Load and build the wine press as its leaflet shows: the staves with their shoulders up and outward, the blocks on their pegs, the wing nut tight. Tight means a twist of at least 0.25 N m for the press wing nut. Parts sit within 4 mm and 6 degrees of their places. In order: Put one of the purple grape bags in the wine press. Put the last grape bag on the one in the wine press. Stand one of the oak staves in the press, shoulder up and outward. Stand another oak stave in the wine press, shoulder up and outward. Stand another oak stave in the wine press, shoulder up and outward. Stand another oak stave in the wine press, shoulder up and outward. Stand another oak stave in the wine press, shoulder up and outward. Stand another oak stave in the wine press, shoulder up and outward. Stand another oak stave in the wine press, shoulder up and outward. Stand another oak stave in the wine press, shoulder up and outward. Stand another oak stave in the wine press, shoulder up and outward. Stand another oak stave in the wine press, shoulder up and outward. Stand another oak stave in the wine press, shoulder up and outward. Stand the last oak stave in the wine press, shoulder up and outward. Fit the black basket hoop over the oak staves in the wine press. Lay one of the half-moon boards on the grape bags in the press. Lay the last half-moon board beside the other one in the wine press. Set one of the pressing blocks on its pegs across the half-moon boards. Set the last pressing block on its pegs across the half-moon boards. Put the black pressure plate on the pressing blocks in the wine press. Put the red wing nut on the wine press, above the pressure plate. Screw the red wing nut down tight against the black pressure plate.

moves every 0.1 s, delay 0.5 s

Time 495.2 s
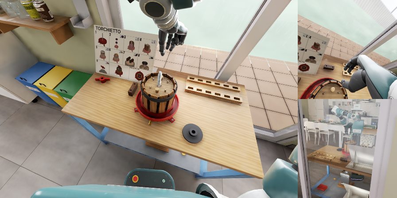C554 R515563358497600506558497582028t515525625i524568625m506569625r490541565l478540559e571497288

R504547518500463499500
R504546517500464499500e507556514
R504545517501465500500e503568515
R505545516501465500500
R505545516501465499500
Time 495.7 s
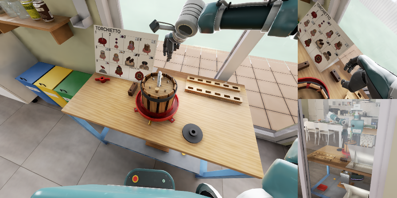C554 R520583373496600501485499599028t515525625i524568625m506569625r490540566l478540560e586517292

R503544515501466498500e469563519
R503544514501468499500e461555517
R503537507501478500500
R500522503
R500511499501498499500
